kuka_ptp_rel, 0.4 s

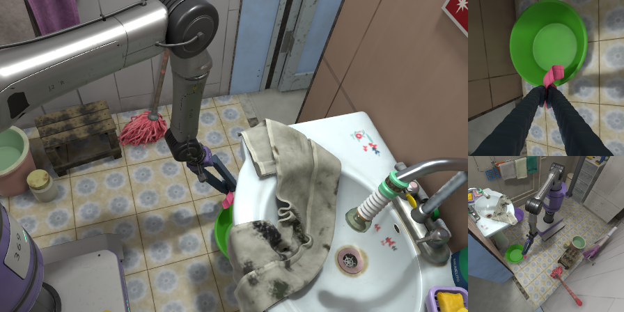R joints -25 88 97 17 -31 -71, 728 262 270, 43 4 -90, -89 18 -42, 1. Torso joints 85. Camera 404 -392 1580, 25 50 -83, 95 -30 10

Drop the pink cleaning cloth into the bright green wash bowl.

PTP_REL {A1 4.44, A2 3.29, A3 -4.22, A4 8.58, A5 0.03, A6 -8.01}
GRIP(0.0)
